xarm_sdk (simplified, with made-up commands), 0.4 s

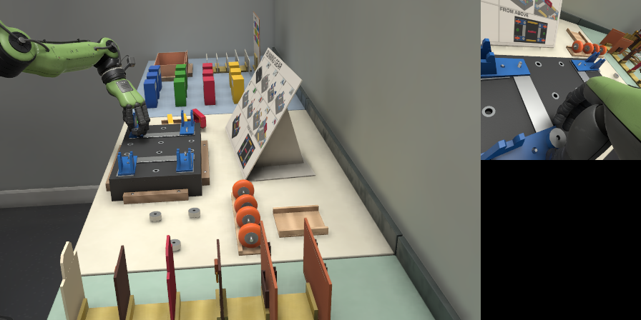R 389 -540 83, 1 1 -100, -54 -84 -1, 32, tips 15 23 124, 24 70 125, 6 70 125, -10 40 66. Base. Camera -848 -1188 566, 88 25 -39, 26 -96 -3
arm.set_servo_cartesian([388.7, -539.5, 82.7, -179.2, -0.2, -32.7])
arm.set_gripper_position(286)
arm.move_thumb(14.8, 23.1, 124.3)
arm.move_index(23.8, 70.4, 125.0)
arm.move_middle(6.2, 70.4, 124.8)
arm.move_ring(-9.8, 40.3, 66.1)
base.move(0.0, 0.0, 0.0)

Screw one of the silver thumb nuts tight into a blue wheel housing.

arm.set_servo_cartesian([389.8, -540.0, 82.6, -181.2, -0.2, -5.3])
arm.set_gripper_position(288)
arm.move_thumb(14.6, 22.8, 124.3)
arm.move_index(23.7, 70.5, 125.0)
arm.move_middle(6.1, 70.3, 124.7)
arm.move_ring(-9.8, 40.3, 66.2)
base.move(0.1, 0.0, 0.0)
